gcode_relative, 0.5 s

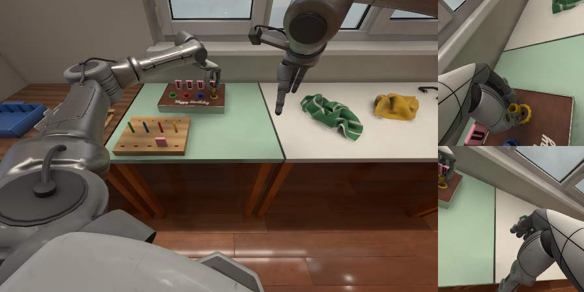R 560 53 247, 0 0 -100, 100 0 0, 104, tips 9 -10 133, 25 112 135, 7 113 135, -11 113 131. L 785 385 92, -1 0 -100, -93 37 1, 15, tips 16 -35 134, 25 -66 135, 6 -66 135, -11 -47 60. Base. Camera 128 36 486, 60 29 -74, 43 -90 0

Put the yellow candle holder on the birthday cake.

T1 G91 G1 X-0.3 Y-0.1 Z0.2
T2 G91 G1 X5.6 Y-2.0 Z-3.5 A0.1 B-0.2 C-0.1 S0.5
